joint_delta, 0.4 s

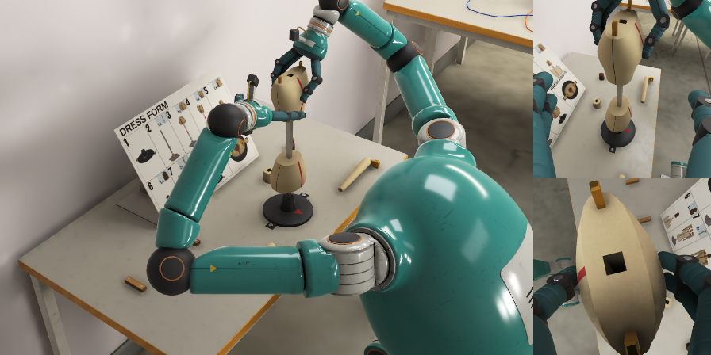R joints 114 78 -31 103 -58 93 -99, 464 -140 1103, 12 60 -79, 97 -22 -2, 73, tips 0 -49 145, 12 40 146, -12 44 147. L joints 104 69 -24 122 -72 58 -83, 432 0 1130, 19 -90 -39, -98 -20 -1, 126, tips 0 75 145, 12 -74 147, -12 -74 147. Torso joints 323. Base. Camera -293 1075 1915, 45 -66 -60, -83 -56 0

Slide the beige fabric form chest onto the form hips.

R476508504518497484495485t500528496i500479496m500479497 L501500499500499500500500t500500500i500500500m500500500
